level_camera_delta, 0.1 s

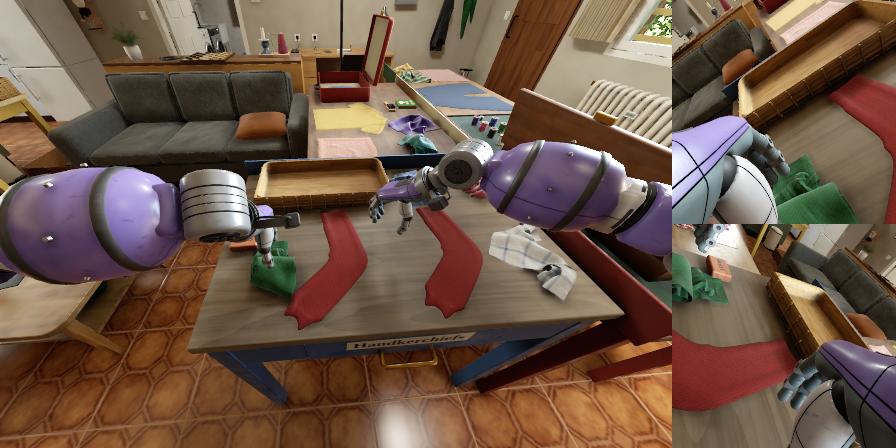R 128 391 393, 0 100 0, -77 0 64, 53, tips 15 13 124, 21 80 125, 4 81 125, -13 80 122. L -137 367 293, 2 100 -4, 17 -4 -98, 55, tips 15 -12 125, 21 -82 125, 4 -82 126, -13 -82 122. Base. Head -5 45. Camera 1268, 0 71 71, 100 0 0

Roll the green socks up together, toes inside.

R500500500500500500499t500500500i500500500m500500500r500500500 L498506491512513500504t500502500i500498500m500498500r500498500 B500500500 E500501
